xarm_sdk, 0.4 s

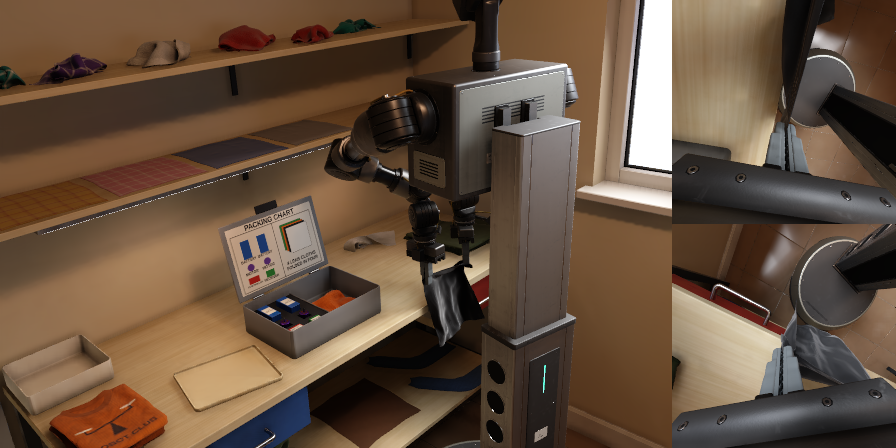R 315 -176 871, -5 -1 -100, -80 59 3, 2. L 271 15 872, -4 0 -100, -97 -22 4, 2. Base. Camera -1105 1079 1746, 81 -45 -36, -51 -86 -7
right.set_servo_cartesian([314.6, -176.3, 870.6, 178.1, -2.2, -126.3])
right.set_gripper_position(14)
left.set_servo_cartesian([271.1, 14.7, 871.7, 177.5, 0.4, -77.2])
left.set_gripper_position(14)
base.move(0.0, 0.0, 0.0)

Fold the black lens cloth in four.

right.set_servo_cartesian([400.3, -158.1, 844.9, 180.0, -0.2, -126.8])
right.set_gripper_position(18)
left.set_servo_cartesian([355.8, 35.7, 845.3, 180.1, 0.0, -77.0])
left.set_gripper_position(0)
